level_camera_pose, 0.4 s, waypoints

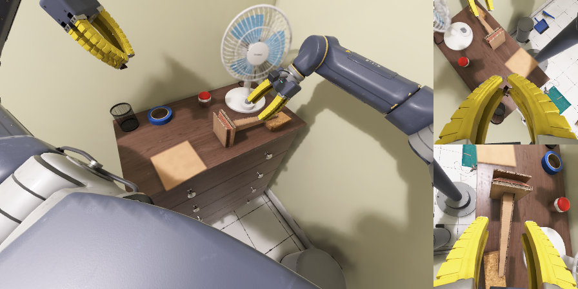R 152 397 483, -57 82 -4, -36 -21 91, 67. L -239 195 433, 50 86 -6, -12 0 -99, 7. Camera 528, 0 78 62, 100 0 0
R538599371443582496464479591067 L440549358550586494488500401007

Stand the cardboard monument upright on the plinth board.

R537604371444583497463479591067
